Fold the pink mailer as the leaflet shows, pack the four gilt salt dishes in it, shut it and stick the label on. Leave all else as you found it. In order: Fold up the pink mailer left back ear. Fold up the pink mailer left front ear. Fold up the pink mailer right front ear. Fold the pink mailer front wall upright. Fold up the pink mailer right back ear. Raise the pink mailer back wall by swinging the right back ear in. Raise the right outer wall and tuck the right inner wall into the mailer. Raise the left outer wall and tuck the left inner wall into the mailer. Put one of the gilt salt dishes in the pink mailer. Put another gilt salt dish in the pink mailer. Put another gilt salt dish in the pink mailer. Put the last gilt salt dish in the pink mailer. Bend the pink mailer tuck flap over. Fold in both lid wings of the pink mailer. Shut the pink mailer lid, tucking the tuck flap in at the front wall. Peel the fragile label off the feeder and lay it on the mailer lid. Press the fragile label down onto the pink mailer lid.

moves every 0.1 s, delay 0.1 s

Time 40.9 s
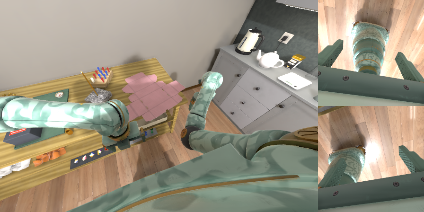C553 R564640350501600500594499533110e534604287 L470614283500600499594500533110e399548276 E480553

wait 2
R502499500500499498500
R506498500499497496500
R510497500499496493500
R513495500498494490500e507503499
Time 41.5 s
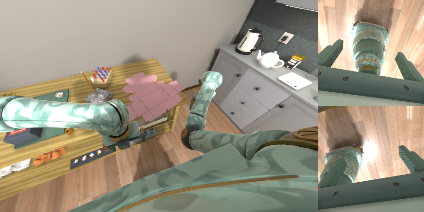C553 R566639351505600499593496536110e534604288 L470614283500600499594500533110e399548276 E480553

R517493500497492487500e510504499 L500499499
R520490501497490484500e511504499
R522488501496489481500e512504498
R525484501495488478500e514504498
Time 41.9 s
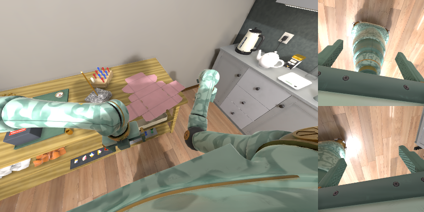C553 R574636351527596497585478549110e538606287 L470614283500600499594500533110e399548276 E480553

R526480502493486475500e515505498
R526476503492485473500e517505498
R524470504491484470500e518505497
R520465505490483467500e520505495
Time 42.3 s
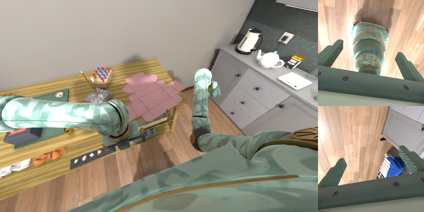C553 R585626352562578497559456568110e544608286 L470614283500600499594500533110e399548276 E480553

R515460506489483464500e522505495
R508456507487483461500e523505494
R499453508486482458500e524504494
R487450511484481454500e526503493
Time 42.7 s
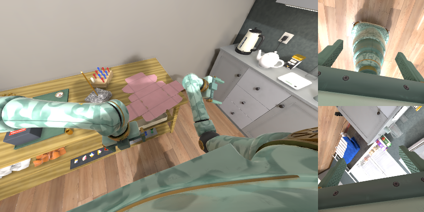C553 R590608355594533507510451587110e553610284 L470614283500600499594500533110e399548276 E480553

R471448514482479449500e527502493
R451450520480477445500e526501494
R435459524479477445500e523499496
R427473526480478449500e519498498
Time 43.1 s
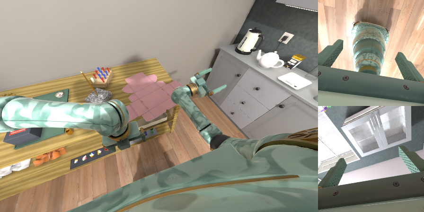C553 R573587363585466539456493590110e564611281 L470614283500600499594500533110e399548276 E480553

R424486524482478454500e516498500
R421499521483479456500e515497501
R418511517484479457500e513497502
R416521511485477458500e513496503
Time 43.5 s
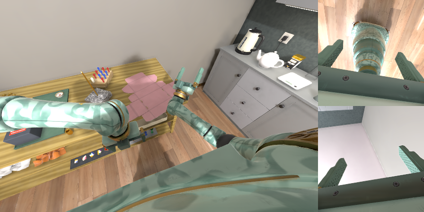C553 R539583373532439572447551567110e571610281 L470614283500600499594500533110e399548276 E480553

R416528503486476460500e513495505
R418532496489475461500e511493508
R420533489491473463500
R425530484492472466500
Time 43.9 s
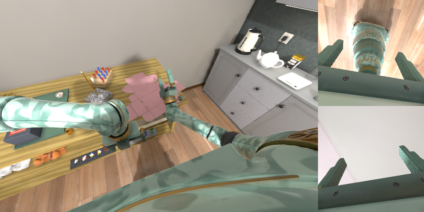C553 R503596373470453583471587539110e575608283 L470614283500600499594500533110e399548276 E480553

R431523479494471470500
R438516475496470473500
R445510471496470474500
R455506468497470475500
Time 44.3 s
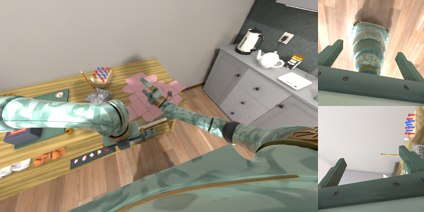C553 R475607363423483562500597526110e577603292 L470614283500600499594501533110e399548276 E480553

R464503464498470475500
R476505464498472475500e504471532
R487507462498474475500e503471528
R497508460498475475500e504469526
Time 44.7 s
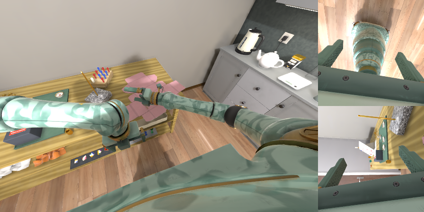C553 R461610348405518525525593527110e579592304 L470614283500600499594501533110e399547276 E480553

R507511461498477475500
R515514463497479474500
R522515467496481474500
R528517470496485473500
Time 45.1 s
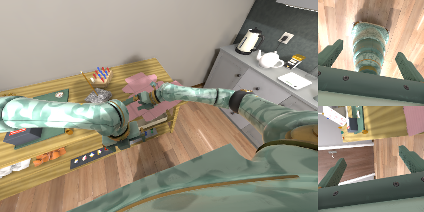C553 R466617333416553495548580536110e580580314 L470614283500600499594501533110e399548276 E480553

R532518474497489473500
R534517479497492473500e498483510
R536516484498496473500e497486508
R536514489500499474500e497487507
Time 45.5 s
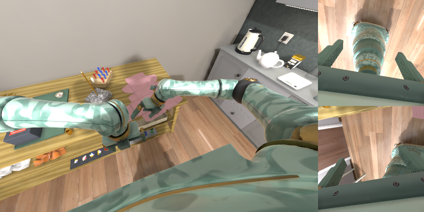C553 R483626322449584481573554541110e581570319 L470614283500600499594500533110e399548276 E480553

R534512493502502476500e496488507
R532510497503504478500e496489506
R529506501505504481500e496490505
R525503503506504484500e496491504
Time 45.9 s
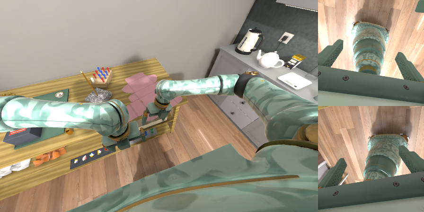C553 R496631320475596486587529540110e580566321 L470614283500600499594500533110e399548276 E480553

R521502504506505486500e496493504
R517501505505505489500e496494503
R514500504505504491500e496495503
R511499504505503493500e498496502
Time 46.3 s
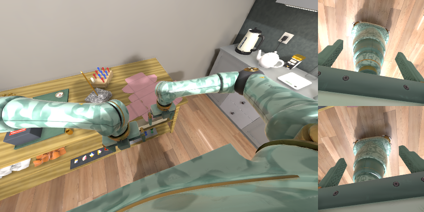C553 R505632322493600495593508535110e579564323 L470614283500600499594500533110e399548276 E480553

R508500503503502495500
R505500502502501497500
hold
R501499500
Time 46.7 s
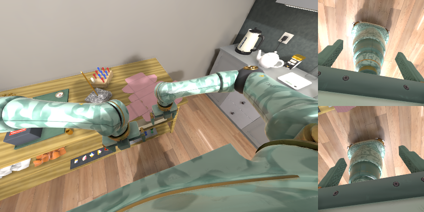C553 R508632323500600500594500533110e578562323 L470614283500600499594500533110e399548276 E480553

hold
hold
hold
B501498501
B503492504
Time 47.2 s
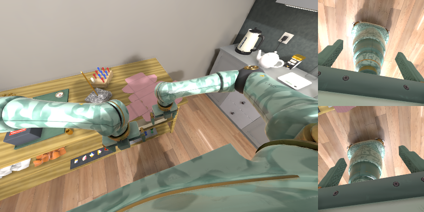C553 R508632324500600500594500533110e579562323 L470614283500600499594500533110e399548276 E480553

B506483508
B510474513
B514465517
B517457520
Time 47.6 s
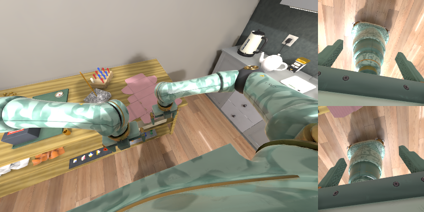C553 R508632324500600500594500533110e578562322 L470614283500600499594500533110e398548276 E480553

B519451524
B521446527
B523441529
B524439529
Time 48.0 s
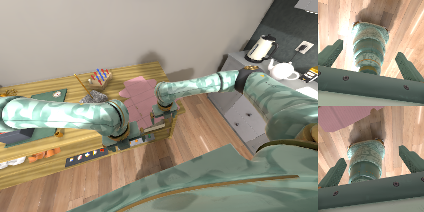C553 R508632324500600500594500533110e579562324 L470614283500600499594500533110e399548276 E480553

B525438530
B525438530
B524440529
B522443528
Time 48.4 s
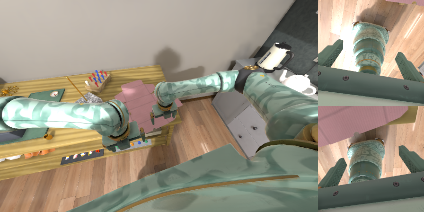C553 R508632324500600500594500533110e578562323 L470614283500600499594501533110e399548276 E480553

B520448525
B518454522
B515462519
B512469515
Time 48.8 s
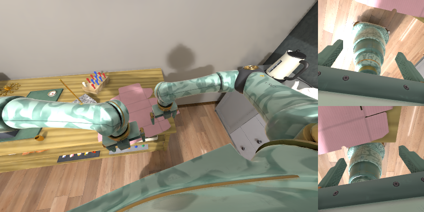C553 R508632323500600500594501533110e577562321 L470614283500600499594501533110e397548275 E480553

B509478511
R499499498 B505487506
hold
hold
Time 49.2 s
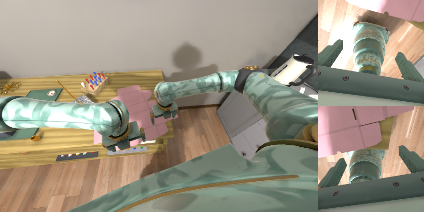C553 R508632323500600500594501533110e578562323 L470614283500600499594501533110e398548275 E480553

hold
hold
hold
R501504500500500500470 L484510507500500500472
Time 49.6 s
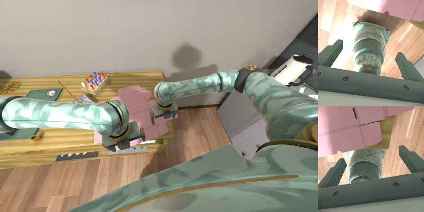C553 R508632323500600500594500533110e578562323 L470614283500600499594500533110e399548276 E480553

R502508499 L468520514500500500460
R501506499 L461523516501500500460
R500502499 L462523517501500500460
L464523517501500500460
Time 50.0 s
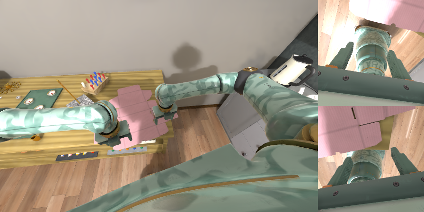C553 R509634323500600500594500533080e579563323 L457622289500600499594500533056e391553268 E480553

L464523516501500501460
L462523516
L465521515
L479512509500499500500
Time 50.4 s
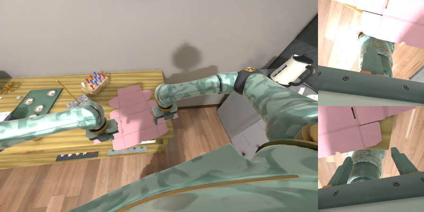C553 R508635323500600500594500533080e579564323 L441633297500600500594500533000e383558259 E480553

hold
L500499500
hold
hold
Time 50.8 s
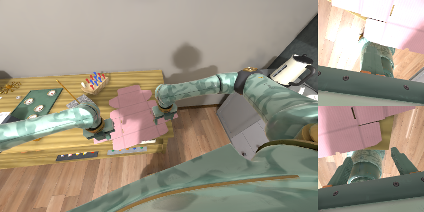C553 R508635323500600500594500533080e579564323 L438635298500600500594500533000e382559256 E480553

hold
L501499500
Re501502502 Le499505500
R500499500e501504503 Le497506500
Re501504503 Le497505501
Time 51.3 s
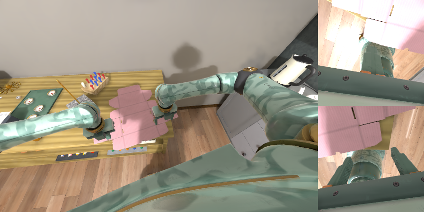C553 R508634323500600500594500533080e579563323 L438634298500600500594500533000e382559256 E480553

R500498500e501504504 Le497503502
Re501505504 Le496505502
Re501506505 L501499499e496506502
Re501506505 Le496506503
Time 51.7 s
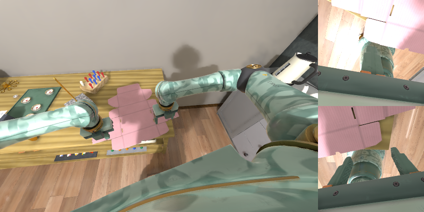C553 R509629322500600500594500533080e580561323 L438629297500600500594500533000e381557255 E480553

Re501507506 Le495506503
R501499500e501507507 Le495507504
Re500508507 Le495508504
Re500508507 Le495507504
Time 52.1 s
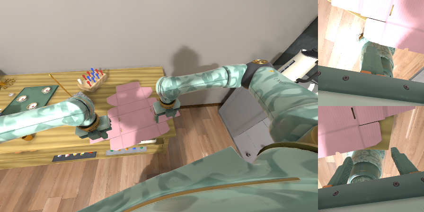C553 R510621320500600500594500533080e581556323 L439622295500600500594500533000e380553255 E480553

Re500508507 L500499499500500500500e495507504
Re499508508 Le495508504
Re499508508 Le496508505
Re499507508 Le496507506
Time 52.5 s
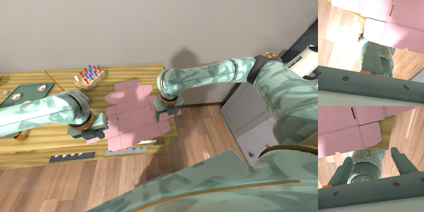C553 R511612317499600500594501533080e582551324 L440612291500600500594500534000e379547254 E480553

R501500499e499507508 Le496507506
Re499508508 Le496508506
R501499500500499499500e498508508 Le496508506
Re498507508 Le497507506
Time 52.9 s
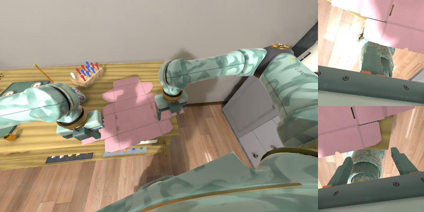C553 R512603313499600500594501533080e584544323 L441603288500600500594500534000e378541252 E480553

Re498507507 Le497507506
R500501499e498506507 L501500499e497507506
Re498506507 Le497507506
Re499507507 Le497506505
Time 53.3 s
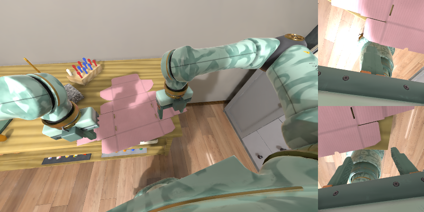C553 R513593309500600500594500534080e584538322 L443593284500600500594500534000e378535251 E480553

Re499506506 Le497506505
R501500500e499505506 Le498506505
Re498506506 Le498506505
Re498506505 Le498506504
